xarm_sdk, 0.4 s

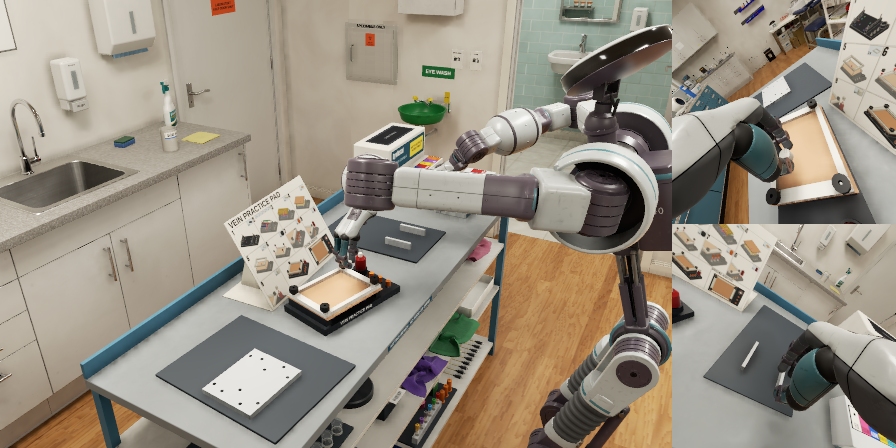R 598 -280 163, 0 1 -100, 100 -5 0, 24, tips 21 35 153, 30 80 155, 6 80 154. L 681 162 141, 0 4 -100, -3 -100 -4, 14, tips 22 -40 154, 34 -75 155, 9 -74 155. Base. Camera -115 1495 1023, 48 -76 -44, -85 -52 -3
right.set_servo_cartesian([598.2, -280.2, 162.8, -179.7, -0.4, 87.2])
right.set_gripper_position(174)
right.move_thumb(21.3, 35.4, 152.8)
right.move_index(30.0, 80.2, 154.7)
right.move_middle(5.9, 80.2, 154.3)
left.set_servo_cartesian([680.6, 162.2, 141.5, -177.9, 0.2, -2.0])
left.set_gripper_position(98)
left.move_thumb(21.8, -40.3, 153.6)
left.move_index(33.6, -74.9, 155.1)
left.move_middle(9.2, -74.1, 154.8)
base.move(0.0, 0.0, 0.0)

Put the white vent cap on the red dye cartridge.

right.set_servo_cartesian([598.5, -280.1, 164.1, -179.8, -0.4, 87.2])
right.set_gripper_position(178)
right.move_thumb(21.4, 34.7, 152.9)
right.move_index(30.0, 80.3, 154.7)
right.move_middle(6.0, 79.6, 154.3)
left.set_servo_cartesian([702.8, 64.4, 142.4, -177.8, 0.1, -3.7])
left.set_gripper_position(0)
left.move_thumb(22.8, -54.3, 149.6)
left.move_index(32.6, -67.9, 152.1)
left.move_middle(8.2, -67.1, 151.8)
base.move(0.0, 0.2, 0.0)
